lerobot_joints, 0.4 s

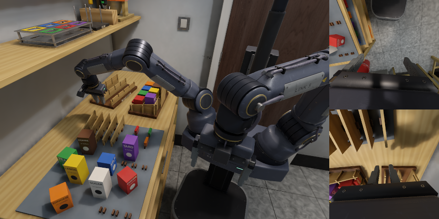R joints 32 38 -64 73 15 65 85, 165 -704 112, -30 -6 -95, 20 -98 0, 26. L joints -41 36 -4 74 -14 83 41, 445 -33 267, 0 0 -100, 0 100 0, 110. Torso joints 499. Base. Camera 777 -37 655, -75 -34 -57, -44 89 5
{"right_j1.pos": 32.3, "right_j2.pos": 38.3, "right_j3.pos": -63.8, "right_j4.pos": 72.6, "right_j5.pos": 15.1, "right_j6.pos": 65.3, "right_j7.pos": 84.5, "right_grip.pos": 23, "left_j1.pos": -41.0, "left_j2.pos": 36.1, "left_j3.pos": -3.5, "left_j4.pos": 74.1, "left_j5.pos": -13.7, "left_j6.pos": 82.7, "left_j7.pos": 41.2, "left_grip.pos": 100, "t1.pos": 498.7, "forward.pos": 0.0, "left.pos": 0.0, "turn_left.pos": 0.0}

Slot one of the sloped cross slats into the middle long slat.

{"right_j1.pos": 22.2, "right_j2.pos": 50.7, "right_j3.pos": -69.4, "right_j4.pos": 63.3, "right_j5.pos": 6.5, "right_j6.pos": 74.0, "right_j7.pos": 97.5, "right_grip.pos": 23, "left_j1.pos": -41.1, "left_j2.pos": 36.1, "left_j3.pos": -3.5, "left_j4.pos": 74.1, "left_j5.pos": -13.7, "left_j6.pos": 82.7, "left_j7.pos": 41.3, "left_grip.pos": 100, "t1.pos": 498.7, "forward.pos": -0.2, "left.pos": -0.1, "turn_left.pos": 0.0}
